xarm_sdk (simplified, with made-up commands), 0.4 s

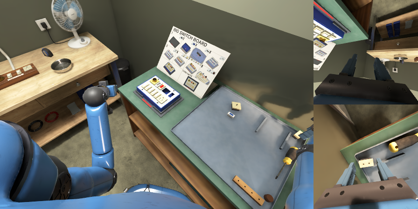R 550 -646 65, 0 0 -100, -65 76 0, 62. L 542 358 167, 75 23 -62, -30 95 0, 50. Base. Camera 102 15 702, 58 13 -80, 21 -98 0
right.set_servo_cartesian([550.1, -645.6, 65.0, -179.8, 0.2, -139.2])
right.set_gripper_position(559)
left.set_servo_cartesian([542.3, 358.4, 167.1, -179.8, 51.4, -162.4])
left.set_gripper_position(457)
base.move(0.0, 0.0, 0.0)

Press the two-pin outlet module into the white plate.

right.set_servo_cartesian([551.6, -644.1, 39.7, -179.9, 0.2, -139.2])
left.set_servo_cartesian([542.4, 358.5, 167.0, -179.8, 51.4, -162.4])
base.move(0.0, 0.1, 0.0)
